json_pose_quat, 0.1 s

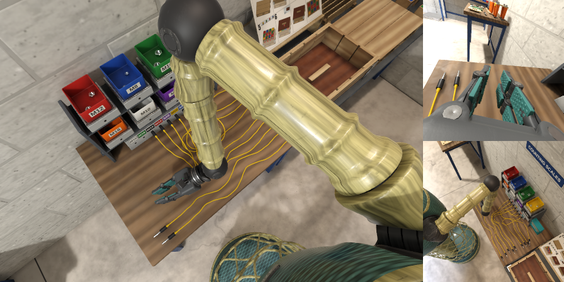R 566 43 104, 36 82 -44, 92 -40 0, 25. Camera 306 33 984, 29 -28 -92, -72 -70 -2
{"arm": {"position": [0.566, 0.043, 0.104], "rotation": [0.290, -0.710, -0.465, -0.443], "gripper": 0.025}}

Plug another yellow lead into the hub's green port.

{"arm": {"position": [0.541, 0.060, 0.099], "rotation": [0.320, -0.676, -0.513, -0.422]}}
